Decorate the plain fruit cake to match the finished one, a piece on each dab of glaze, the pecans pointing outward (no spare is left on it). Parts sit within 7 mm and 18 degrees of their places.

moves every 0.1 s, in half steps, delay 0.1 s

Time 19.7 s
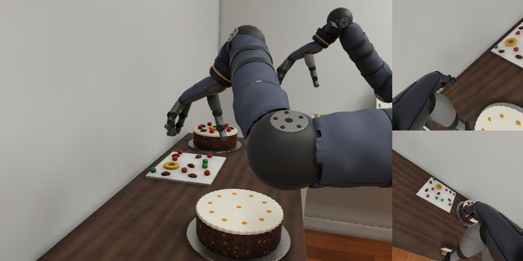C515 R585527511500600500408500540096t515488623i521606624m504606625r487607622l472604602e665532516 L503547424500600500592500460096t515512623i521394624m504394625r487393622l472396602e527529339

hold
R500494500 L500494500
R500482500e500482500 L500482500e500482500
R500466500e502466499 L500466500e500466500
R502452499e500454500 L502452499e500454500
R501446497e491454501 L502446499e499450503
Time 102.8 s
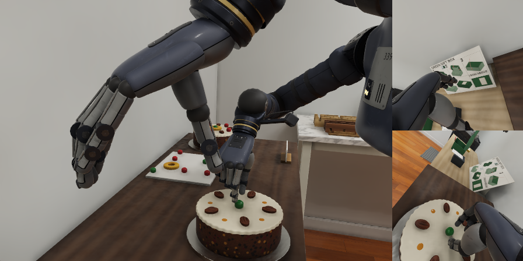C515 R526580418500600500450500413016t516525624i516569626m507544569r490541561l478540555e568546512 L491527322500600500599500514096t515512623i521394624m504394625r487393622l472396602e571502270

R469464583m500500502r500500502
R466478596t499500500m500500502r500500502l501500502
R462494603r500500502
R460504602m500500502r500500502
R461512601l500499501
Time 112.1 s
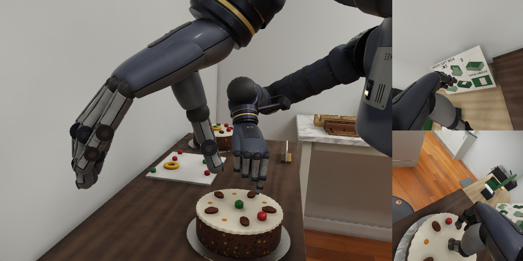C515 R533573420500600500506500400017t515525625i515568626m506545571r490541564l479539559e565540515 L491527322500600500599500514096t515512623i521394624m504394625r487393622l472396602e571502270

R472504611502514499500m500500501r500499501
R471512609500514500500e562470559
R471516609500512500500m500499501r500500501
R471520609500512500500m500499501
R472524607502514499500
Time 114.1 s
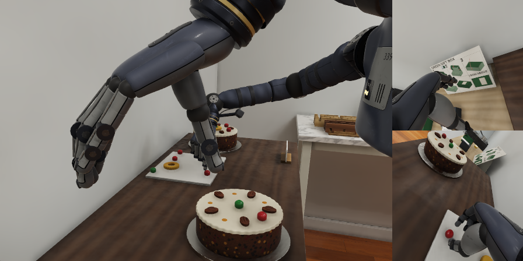C515 R512597504500600500466500406016t515525625i515568626m506544574r490540566l479539560e593532534 L491527322500600500599500514096t515512623i521394624m504394625r487393622l472396602e571502270

R502522499
R502526499
R500524500
R500516500
R500508500
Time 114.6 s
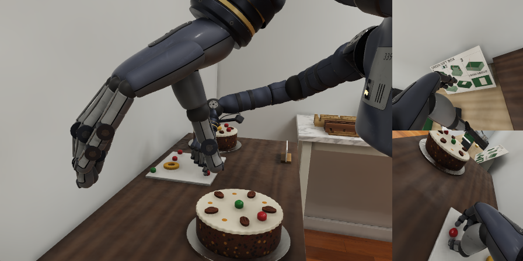C515 R512603504500600500466500406016t515525625i515568626m506544574r490540566l479539560e592534533 L491527322500600500599500514096t515512623i521394624m504394625r487393622l472396602e571502270

R500504500
hold
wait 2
Rt500506500i500495500
hold
Rt500506500i500495500
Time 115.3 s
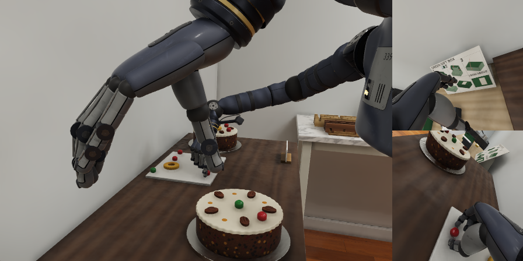C515 R512603504500600500466500406015t515526625i515567626m506544574r490540566l479539560e592535533 L491527322500600500599500514096t515512623i521394624m504394625r487393622l472396602e571502270

Rt500505500i500494500
Rt500505500i500494500
Rt500503499i500496499
Rt501506498i501494498m500500497r500500497l500500498
hold
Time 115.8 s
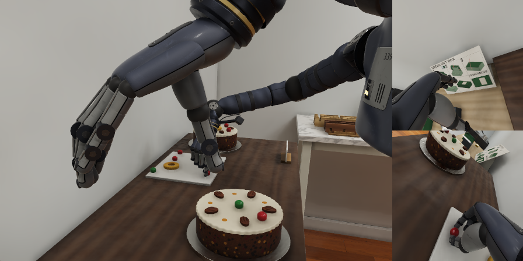C515 R512603504500600500466500406007t515531625i515562626m506544574r490540566l479539560e592535533 L491527322500600500599500514096t515512623i521394624m504394625r487393622l472396602e571502270

R500496500t500509498i501492498m500500497r500500497l501500497
R502486499500498500500t500509498m500500497r500500497
R503472494500496500500m500500497r500500497l501501498
R506462487500492500500
R512454472500488500500t501508498m500500497r500501498l500501498
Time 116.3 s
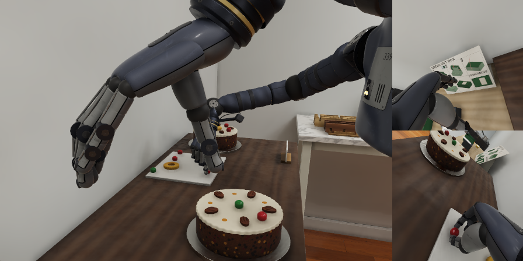C515 R512599503500600500468500405006t515532625i515562626m506544569r490540561l479540556e593533534 L491527322500600500599500514096t515512623i521394624m504394625r487393622l472396602e571502270

R519448452500482500500
R525448435500480500500
R531450422500480500500
R535456413500480500500e495488503
R536464407499480498500
